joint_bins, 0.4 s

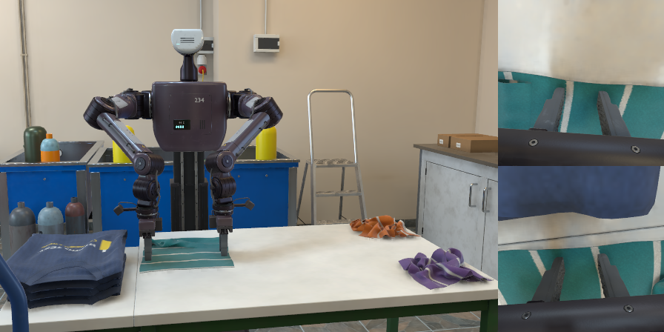R joints 89 19 -124 68 -58 12 52, 562 -159 815, -1 0 -100, -100 1 1, 39. L joints 89 8 -125 64 -57 14 60, 554 78 815, -1 0 -100, 100 -1 -1, 39. Torso joints 759. Base. Camera 2176 -100 1349, -97 16 -16, 16 99 0

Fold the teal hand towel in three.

125 125 127 122 129 130 126 90 126 126 127 124 129 129 126 90 128 128 128 128
